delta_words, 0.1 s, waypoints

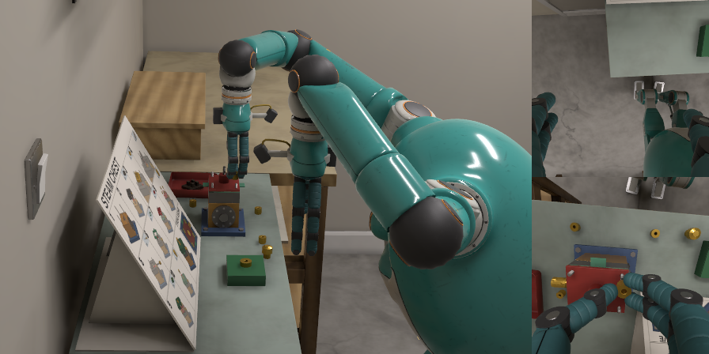R -37 654 1704, 1 100 0, 20 0 -98, 6, tips 0 -11 145, 12 11 146, -12 12 146. L 84 572 1262, 0 100 1, 4 -1 100, 126, tips 0 75 145, 12 -74 147, -12 -74 147. Camera 792, 2 36 93, 100 -4 0

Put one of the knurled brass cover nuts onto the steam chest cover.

R right 4 down 11 away 2 tipnear 2 close 6t500507497i500494498m500494498 L right 1 tipaway 0
